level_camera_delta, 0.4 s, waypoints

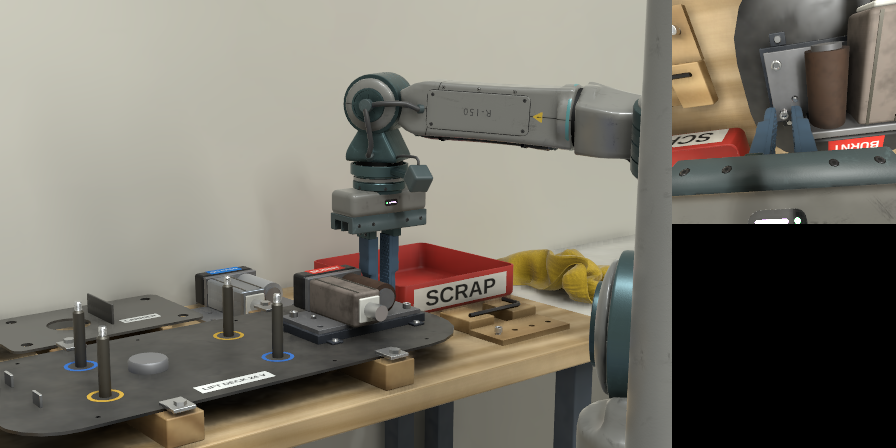R 51 326 1307, 0 100 0, -83 0 -56, 16. Camera 1192, 0 19 98, 100 0 0

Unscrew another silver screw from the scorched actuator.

R499502500500613500507
